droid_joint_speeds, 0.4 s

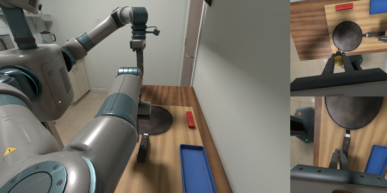R joints 92 51 -88 132 -87 92 7, 452 -227 91, 0 0 -100, 96 -26 0, 8. L joints 122 27 -100 108 119 -87 65, 509 80 266, 0 0 -100, -24 -97 0, 29. Torso joints 609. Base. Camera 455 -623 505, 9 87 -49, 99 -12 -2

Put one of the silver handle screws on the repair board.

[-0.16, 0.00, -0.06, 0.19, -0.21, -0.06, 0.19, 1.00, 0.00, 0.00, 0.00, 0.00, 0.00, 0.00, 0.00, 1.00, -0.001, 0.000, 0.000, 0.000]
